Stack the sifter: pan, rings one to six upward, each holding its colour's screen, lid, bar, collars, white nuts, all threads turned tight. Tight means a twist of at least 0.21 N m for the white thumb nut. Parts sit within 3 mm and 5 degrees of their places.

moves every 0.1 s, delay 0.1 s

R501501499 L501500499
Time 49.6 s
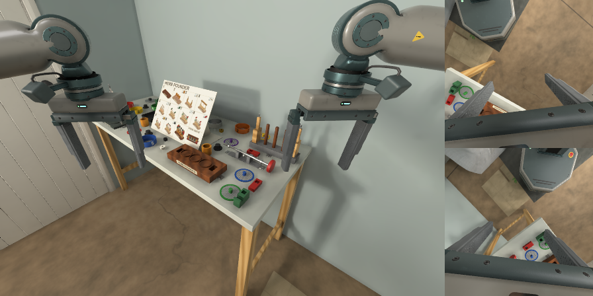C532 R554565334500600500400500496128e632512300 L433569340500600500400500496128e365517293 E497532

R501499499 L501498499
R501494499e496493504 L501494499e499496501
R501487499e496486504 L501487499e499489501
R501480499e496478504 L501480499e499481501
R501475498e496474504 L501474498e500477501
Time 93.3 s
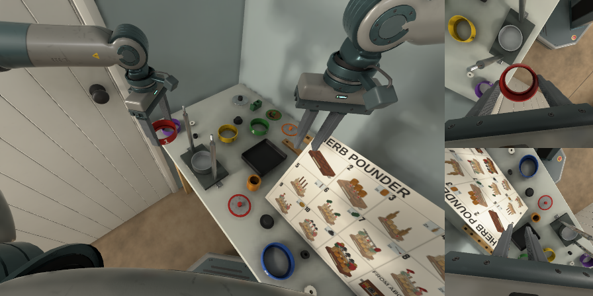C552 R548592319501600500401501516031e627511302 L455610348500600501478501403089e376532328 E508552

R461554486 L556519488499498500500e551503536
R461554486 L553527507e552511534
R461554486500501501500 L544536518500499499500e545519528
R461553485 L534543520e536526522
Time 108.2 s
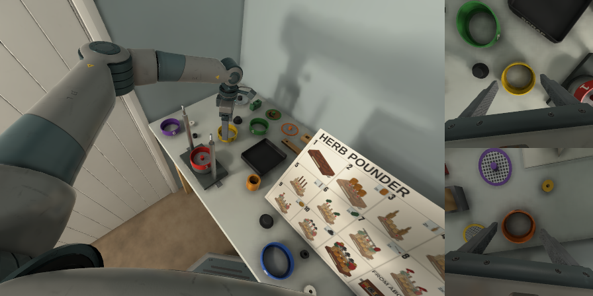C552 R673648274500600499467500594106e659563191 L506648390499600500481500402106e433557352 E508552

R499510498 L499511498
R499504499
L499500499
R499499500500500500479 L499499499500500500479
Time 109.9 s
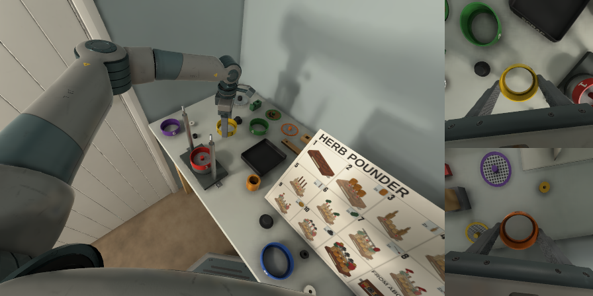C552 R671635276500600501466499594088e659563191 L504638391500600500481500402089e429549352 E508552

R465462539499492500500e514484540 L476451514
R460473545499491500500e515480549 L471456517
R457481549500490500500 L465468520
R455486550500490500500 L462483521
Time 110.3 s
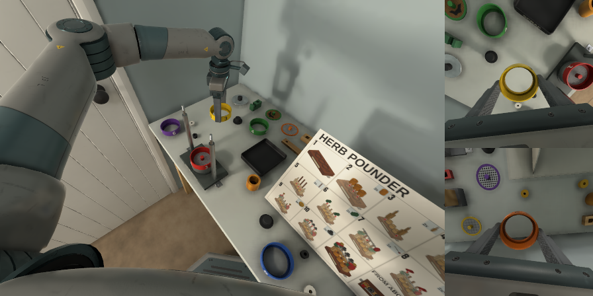C552 R659623289501600500457501590088e664557207 L496622396500600500481500402089e423541351 E508552

R454487550501490501500 L465496519
R455488550501490501500 L471503516
R455488550501490501500 L483504509
R456488549500490500500
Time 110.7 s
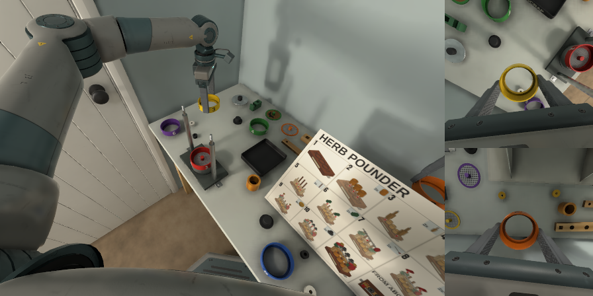C552 R644618307501600500446500584088e667547228 L484620403500600500481500402089e418542349 E508552

R455487549500490500500e493474567
R455487549501490500500e488473567 L499499499
R455487550501489500500e485476565
R455488550501489500500e481480565
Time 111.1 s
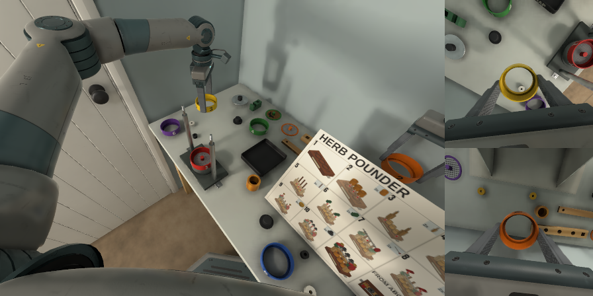C552 R628614325501600500436501577088e663538251 L483620403500600500481500402089e418542349 E508552

R455487550501490500500e477483565
R455488549500490500500e473483564
R454488548501490500500e470485561
R451489546501490501500e467487559
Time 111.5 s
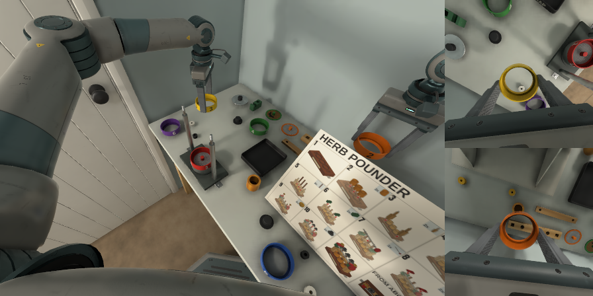C552 R613610343501600500427501568088e655532273 L484620403500600500481500402089e418542349 E508552

R447492540501490500500e466490555
R442495533501490500500e464492552
R437500522501490500500e465496547
R434503512501490500500e465499543
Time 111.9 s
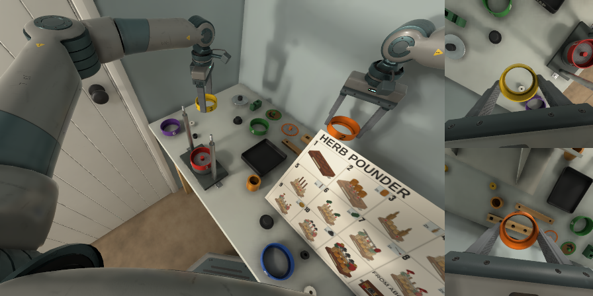C552 R594608357501600500419501558088e643528291 L484620403500600500481500402089e418542349 E508552

R433507502500489500500e467500538
R433509496500489501500e466501536
R433510493500490501500e465501534
R433510491500490501500e462501534
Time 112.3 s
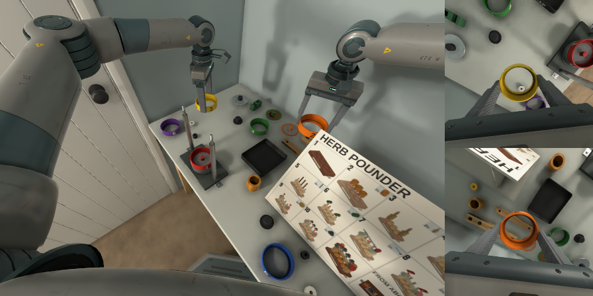C552 R571611359501600500412501547088e631528304 L484620403500600500481500402089e418542349 E508552

R433510491500490500500
R433510491500490501500
R433511491500490501500
R434511491500490501500
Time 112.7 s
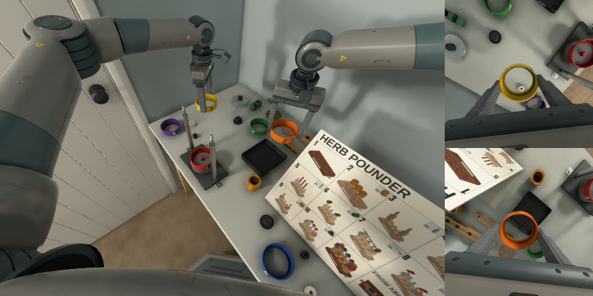C552 R547615356501600500407501536088e616529316 L484620403500600500481500402089e418542349 E508552

R433511491500490500500e447506530
R433510491500490500500e444506528
R433511491500490500500e444507525
R434511491501489501500e443510522
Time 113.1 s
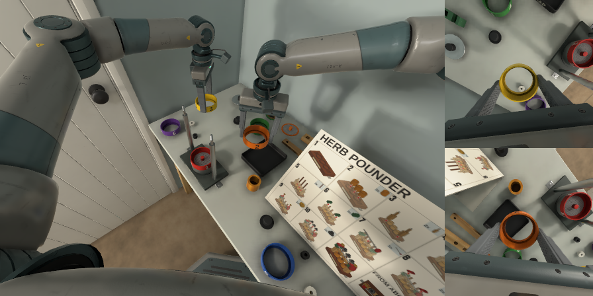C552 R523619353501600500403501524088e597530326 L484620403500600500481500402089e418542349 E508552

R434511491501489501500
R435510491501490501500
R436510491500491501500
R440509492500491501500
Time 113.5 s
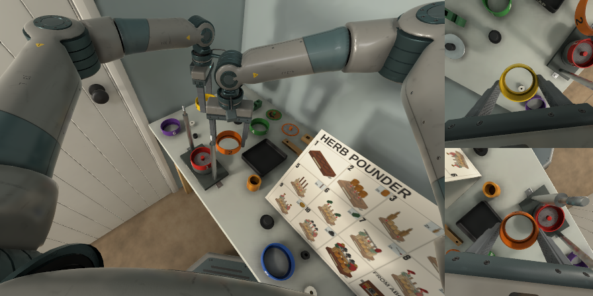C552 R500624351501600500401501512088e577534332 L484620403500600500481500402089e418542349 E508552

R449508493500492500500
R461506494501494500500
R478503496
R491501498501498501500
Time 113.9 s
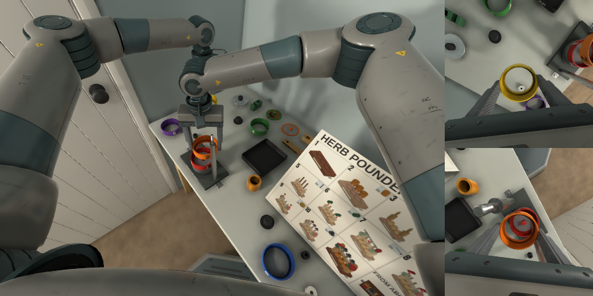C552 R483627349501600500400501503088e562537334 L484620403500600500481500402089e419542349 E508552

hold
hold
hold
hold
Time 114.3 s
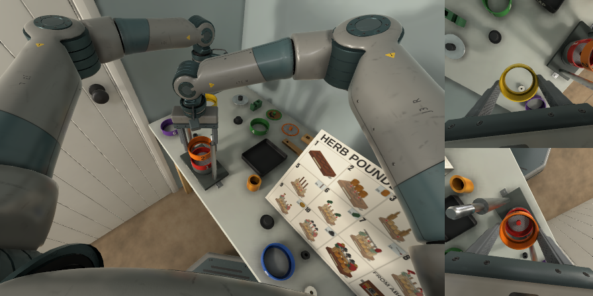C552 R481627349500600501400500501088e562538334 L484620403500600500481500402089e418542349 E508552

hold
R502499498 L501498498
R503499498 L502498498
hold
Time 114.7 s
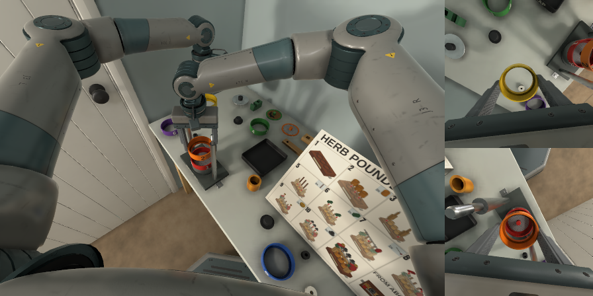C552 R481627348501600501400501501088e562538334 L484620403500600500481500402089e419542349 E508552

hold
L501499498
hold
hold
R500507499
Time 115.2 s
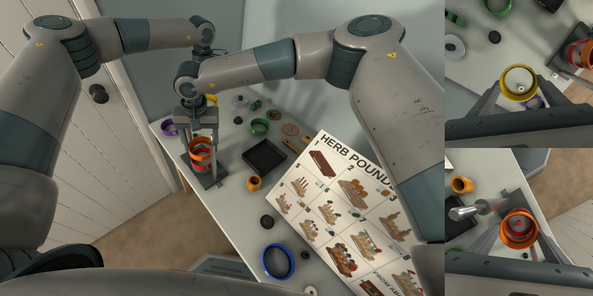C552 R482627348501600501400501501088e562538334 L484620403500600500481500402089e419542349 E508552

R500516499
R500521498
R500519498e497511501
R500514499
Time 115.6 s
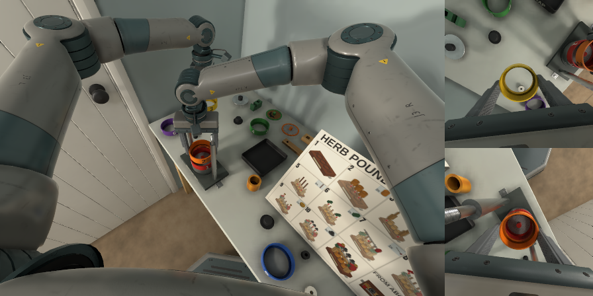C552 R481633348501600500400501501088e561541334 L484620403500600500481500402089e419542349 E508552

R501510499
hold
hold
hold
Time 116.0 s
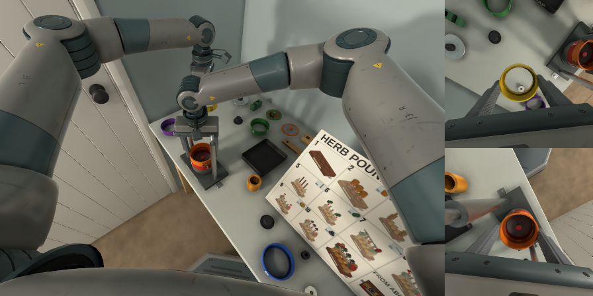C552 R481636348501600501400501501088e561543334 L484620403500600500481500402089e419542349 E508552

R500499499500500500515
hold
hold
hold
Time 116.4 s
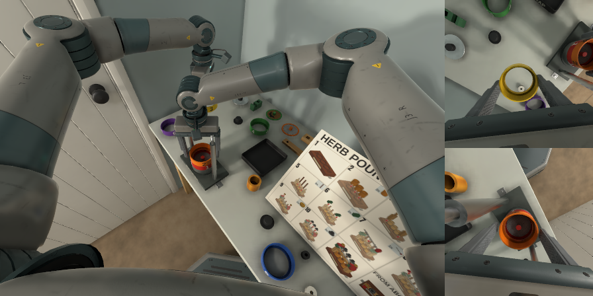C552 R481636348501600501400501501103e561543334 L484620403500600500481500402089e419542349 E508552

R501497498
R501485498499500500500
R503471500
R512462508
R525463517
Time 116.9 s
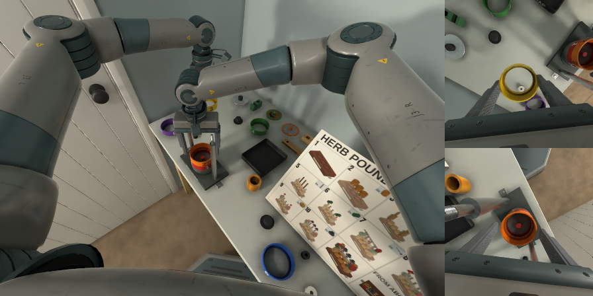C552 R482629349501600500400501501103e563538334 L484620403500600500481500402089e419542349 E508552

R538474526500500501500
R547486531
R553497532
R555502531500500500460
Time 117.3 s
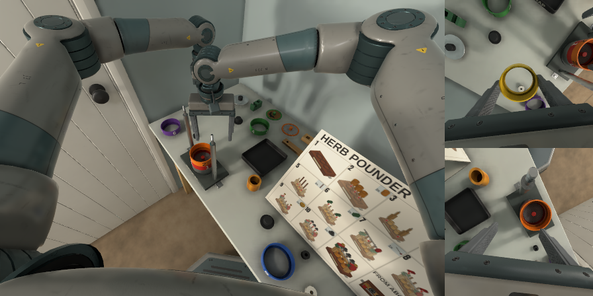C552 R497622360500600500400500501103e576536332 L484620403500600500481500402089e418542349 E508552

R556505529500500500460
R557506527500502499460e537506492
R558508526500508499468e533505492
R558509525500515499500
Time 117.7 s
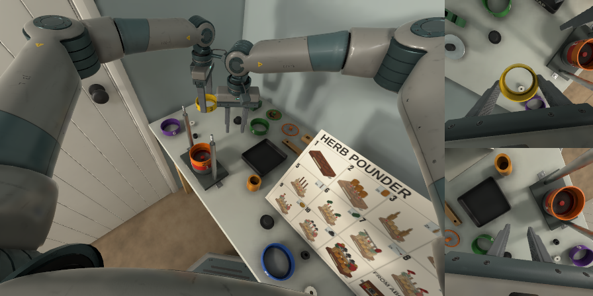C552 R517625370500600499400500504031e589537329 L484620403500600500481500402089e418542349 E508552

R557509525501523500500
R557509524501529500500
R558509524501532500500
R558509524500533499500
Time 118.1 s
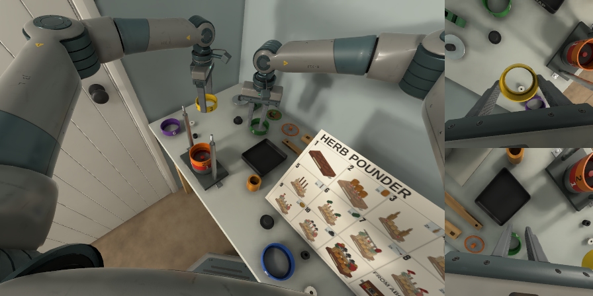C552 R537628379500600500407500536031e601540326 L484620403500600500481500402089e418541349 E508552

R557509525500533499500
R557509525500532499500
R557510525501532500500
R557510524501532500500e511508495
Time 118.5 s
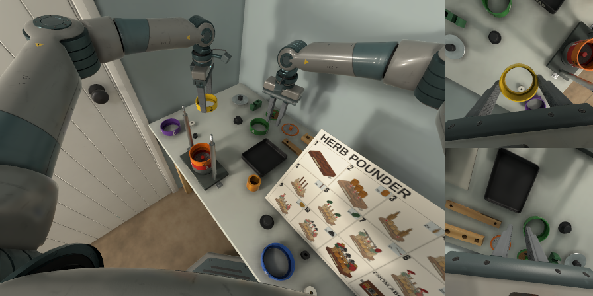C552 R558632388500600499428500569031e608543323 L484620403500600500481500402089e418541349 E508552

R555509523501532500500e507510498
R552507522500530499500e502510499
R543506518500525499500
R534505514501519499500
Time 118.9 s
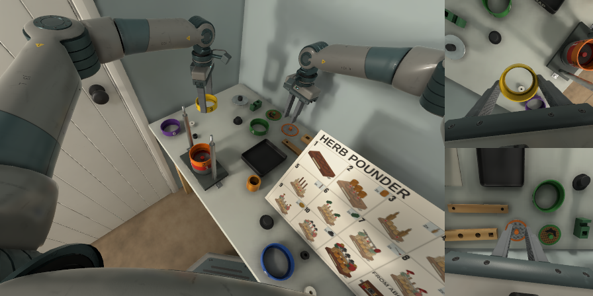C552 R576635396500600499458501591031e611546321 L484621403500600500481500402089e418542349 E508552

R520503508501511499500
hold
R502499500
hold
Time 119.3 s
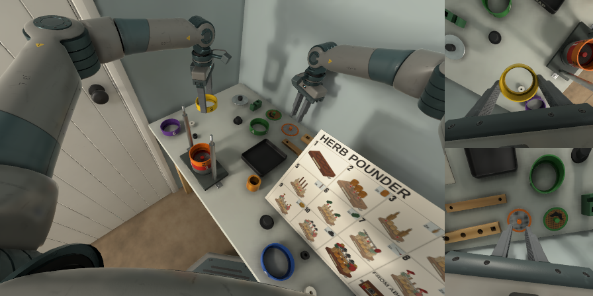C552 R581636399500600499467501595031e611547321 L484620403500600500481500402089e418542349 E508552

R500498499500500500500
hold
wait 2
R499499498
R498507498
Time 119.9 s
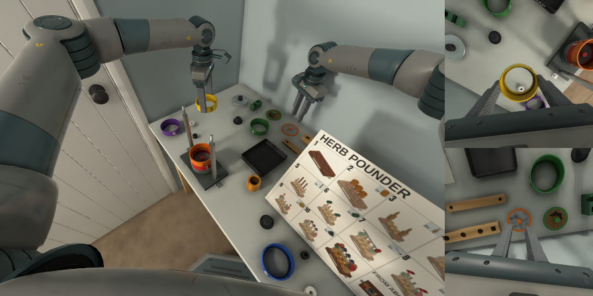C552 R581636399500600499468501595031e611547321 L484620403500600500481500402089e418542349 E508552

R497521498
R497533498
R498539499
R499535499
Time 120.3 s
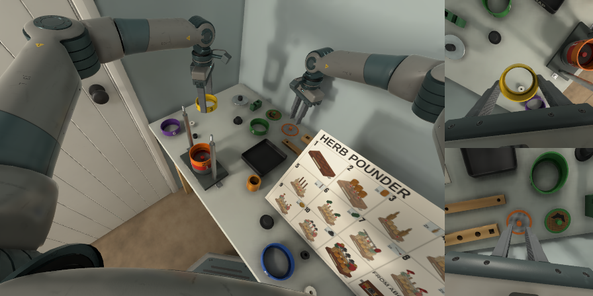C552 R581644399500600499467501595031e610553322 L484620403500600500481500402089e418542349 E508552

R500528499
R500517499
R500508498
hold
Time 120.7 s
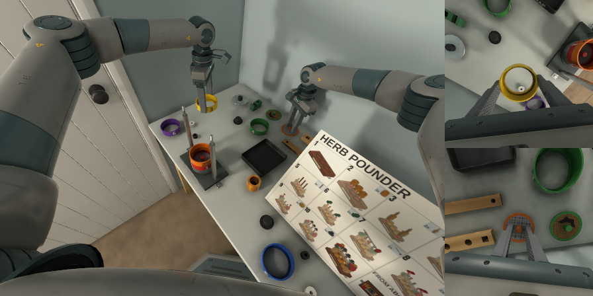C552 R581654399500600499467501595031e608558322 L484621402500600500481500402089e418542349 E508552

hold
R500499499500500500479
hold
hold
